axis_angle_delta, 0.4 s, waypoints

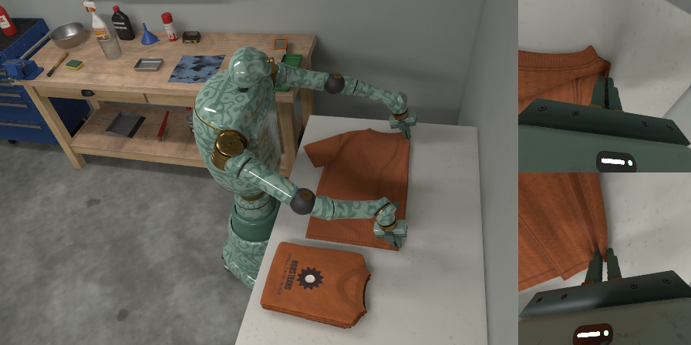R 662 -238 22, 30 1 -95, 95 0 30, 9. L 665 382 22, 30 0 -95, 95 -1 30, 4. Base. Camera 627 -1266 1486, -29 64 -71, 95 27 -14

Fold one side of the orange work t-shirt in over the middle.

right position: 0.5 0.0 0.4; rotation: -0.59 -0.75 -0.28 0.1; gripper: 2.2
left position: 0.5 -0.1 0.4; gripper: 2.2
base: 0.0 0.0 0.0
